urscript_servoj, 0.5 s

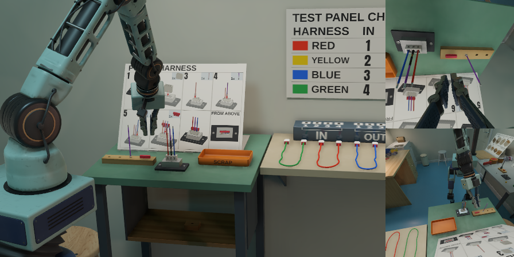R joints 27 36 32 110 15 11 -53, 617 79 117, 45 33 -83, -57 82 1, 8. Torso joints 345. Base. Camera -972 -956 699, 84 46 -30, 47 -88 -5
servoj([0.4746, 0.6355, 0.5613, 1.9270, 0.2553, 0.1963, -0.9233])
rq_move(239)
set_torso([0.345])
set_base([0.000, 0.000, 0.0000])

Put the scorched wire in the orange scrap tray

servoj([0.7589, 0.7658, 0.7921, 1.6597, 0.1623, 0.7014, -1.3804])
rq_move(238)
